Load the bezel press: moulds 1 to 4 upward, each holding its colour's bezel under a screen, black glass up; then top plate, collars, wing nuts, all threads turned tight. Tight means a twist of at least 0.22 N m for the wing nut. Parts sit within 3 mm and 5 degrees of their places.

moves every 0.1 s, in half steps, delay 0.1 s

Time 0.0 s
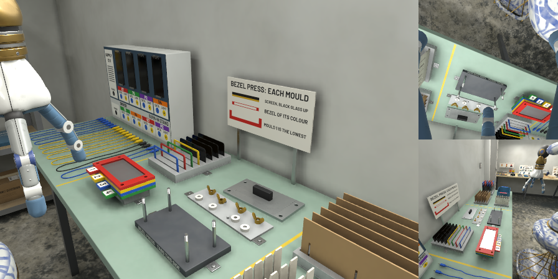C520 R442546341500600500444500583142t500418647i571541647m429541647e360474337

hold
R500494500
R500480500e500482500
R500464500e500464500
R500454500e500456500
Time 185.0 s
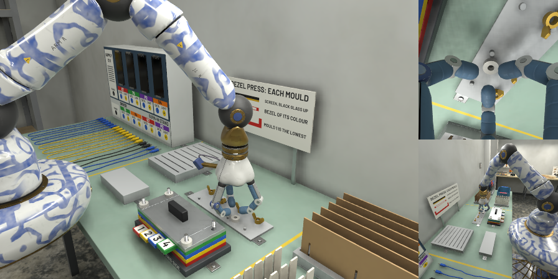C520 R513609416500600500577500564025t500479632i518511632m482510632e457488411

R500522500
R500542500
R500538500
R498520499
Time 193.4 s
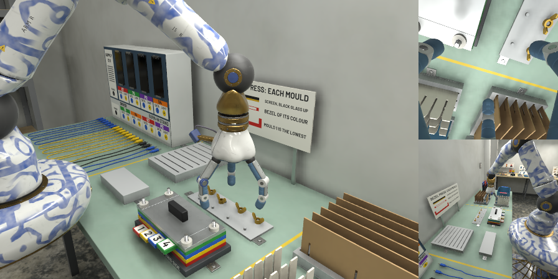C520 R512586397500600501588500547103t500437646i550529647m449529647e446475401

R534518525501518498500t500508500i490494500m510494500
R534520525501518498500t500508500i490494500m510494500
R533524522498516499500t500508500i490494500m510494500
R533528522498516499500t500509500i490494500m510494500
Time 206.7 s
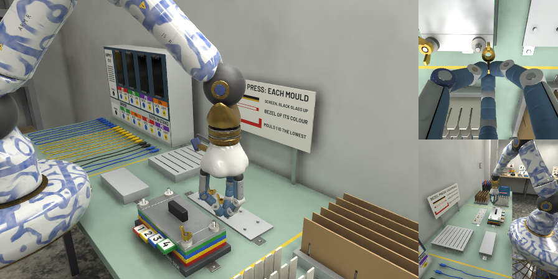C520 R507590388500600500599500517000t500492646i508505646m494503645e445474400

hold
R500500500
hold
R498500499
R492502494501500498500
R485504490
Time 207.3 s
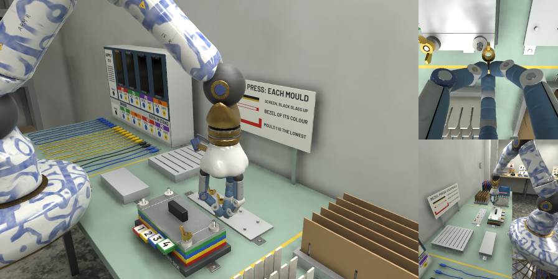C520 R506589387500600500599500517000t500492646i508505646m494503646e445474400

R487506491501500498500
R494506494
R497506496i493493495m503498499
R498506499
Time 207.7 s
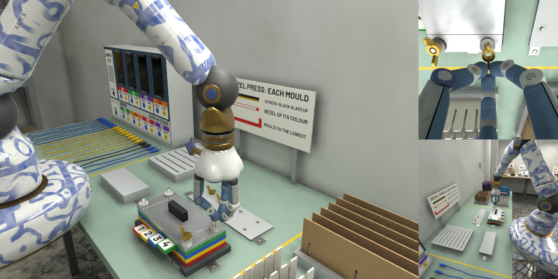C520 R504591386501600501599499517000t500492646i508505646m494503646e444474399

R500510500
R500512500
R499512502
R499510502
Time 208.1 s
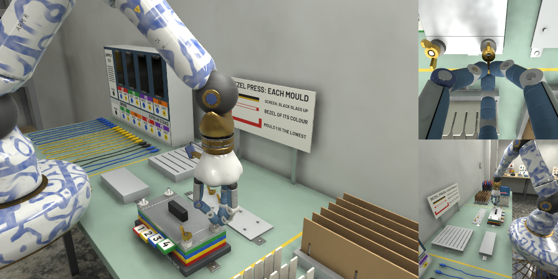C520 R504593386501600501599499517000t500492646i508505646m494503646e445474399

R499506502
hold
Rt500507496i492492494m504498498
Rt500508496m505498497
Rt500506497i493493495
Rt500502499i498498498m501499499
Rt500499500i501500500m499500500
Rt500498500i501501500m498501500
Rt500498500i501501500m498501500
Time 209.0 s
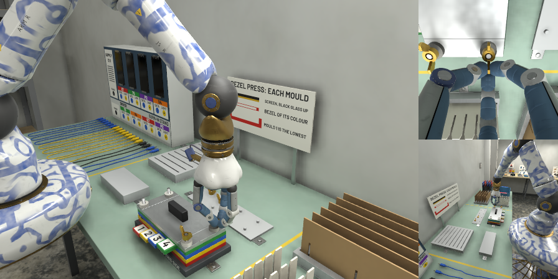C520 R504594386501600501599499517002t500491646i509505646m493504646e446475399

Rt500497500i502501500m498501500
Rt500495500i505502500m494503500
hold
Rt500497500m495503500
Rm498502501
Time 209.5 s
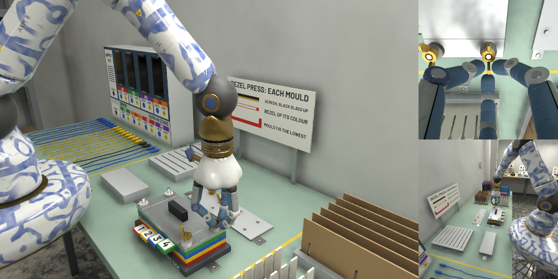C520 R504594386501600501599499517012t500486646i513507646m489506646e446475399

R500496504m499501501
R505480530
R507468560
R507480585
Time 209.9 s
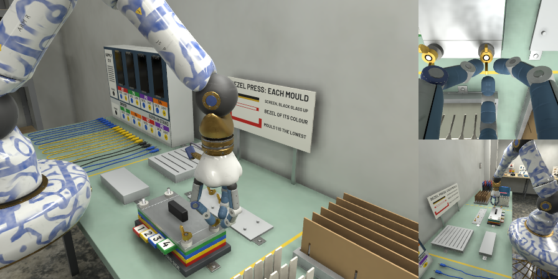C520 R504593388501600501599499517015t500485646i514508646m486508647e445474400

R510504596
R512528597499502502500
R510542596
R508546595
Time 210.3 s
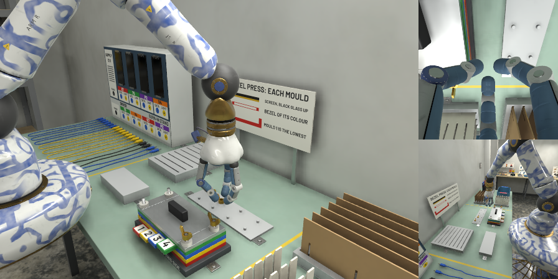C520 R506593408501600500599499516015t500485646i514508646m486508647e445476409

R508544591
R509538577500502500500
R507530560
R504518539
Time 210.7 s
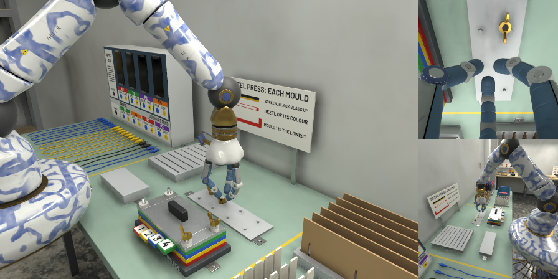C520 R508602427500600500599500515015t500485646i514508646m486508647e450483420

R501508519
R500504509
R500502504
R501502503
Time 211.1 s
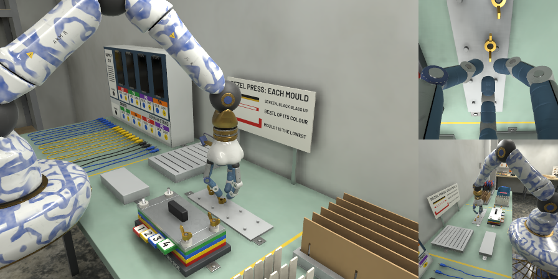C520 R509605433500600500599500515015t500485646i514508646m486508647e451486423

hold
hold
hold
R500514500
